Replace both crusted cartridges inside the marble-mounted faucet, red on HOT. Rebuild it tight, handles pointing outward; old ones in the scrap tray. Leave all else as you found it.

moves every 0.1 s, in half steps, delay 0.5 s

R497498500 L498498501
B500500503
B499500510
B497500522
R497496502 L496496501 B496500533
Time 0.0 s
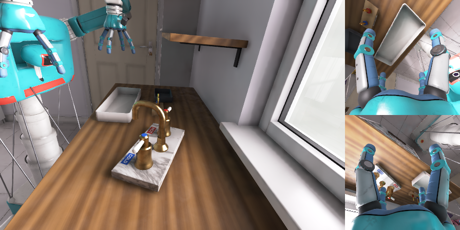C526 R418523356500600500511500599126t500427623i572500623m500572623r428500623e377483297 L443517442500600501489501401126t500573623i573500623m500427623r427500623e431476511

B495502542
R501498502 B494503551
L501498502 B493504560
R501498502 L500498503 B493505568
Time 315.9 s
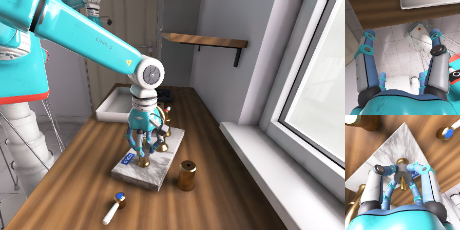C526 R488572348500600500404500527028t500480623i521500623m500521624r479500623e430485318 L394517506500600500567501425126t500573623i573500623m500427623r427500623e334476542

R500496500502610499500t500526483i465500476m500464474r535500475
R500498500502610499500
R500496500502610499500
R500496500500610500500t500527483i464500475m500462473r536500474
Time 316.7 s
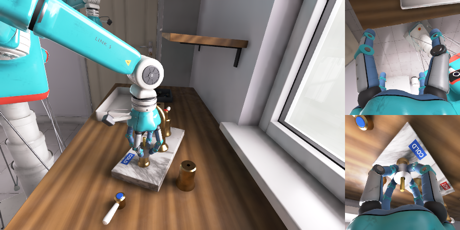C526 R488572348500600500546500589028t500480623i521500623m500521623r480500623e430484318 L394517506500600500567501425126t500573623i573500623m500427623r427500623e334476542

R501496502500594497500
R502496499499556498500
R502496499500520500500
hold
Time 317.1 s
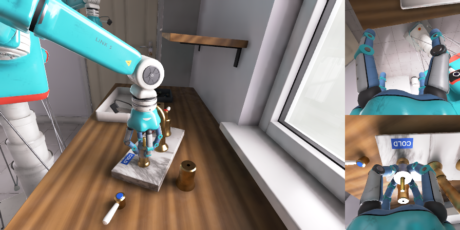C526 R488572348500600500594500535028t500480623i521500623m500521623r480500623e430485318 L394517506500600500567501425126t500573623i573500623m500427623r427500623e334476542

hold
Rt500516492i478500489m500477488r522500488
R502496499500496500500t500499500i499500500m500499500r501500500
R502496499500488500500t500499500i501500500m500501500r499500500
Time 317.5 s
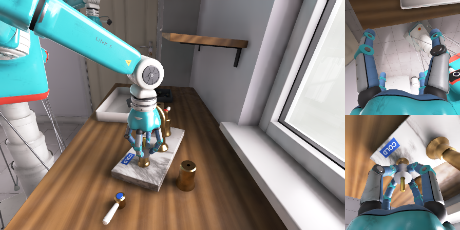C526 R488572348500600500598500481028t500480623i521500623m500521623r480500623e430485318 L394517506500600500567501425126t500573623i573500623m500427623r427500623e334476542

R500496500499476498500t500498500i502500500m500502500r498500500
R500498500499450498500t500498499i503500499m500503499r497500499
R499498498500424500500t500495499i506500499m500507499r494500499
R499498498500406500500t500494500i506500500m500506500
R499498498500396500500t500496500i504500500m500504500
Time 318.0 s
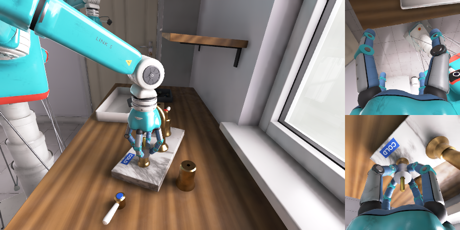C526 R488572348499600500598501482031t500478624i522500623m500522624r478500624e430485318 L394517506500600500567501425126t500573623i573500623m500427623r427500623e334476542

R500498500498392501500m500501500
R500496500498390501500e500506497
R499498498498390501500
R499498498500390500500t500501500r501500500
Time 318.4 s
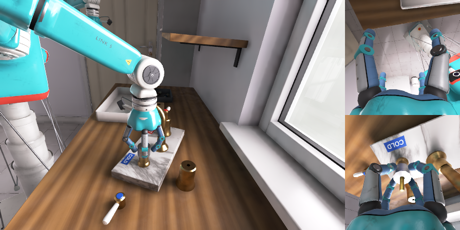C526 R488572348500600500597500526040t500474623i526500623m500527623r474500623e430484318 L394517506500600500567501425126t500573623i573500623m500427623r427500623e334476542

R497498500500390500500
R497498500498390501500
R499498498498390501500
R500498500500390500500
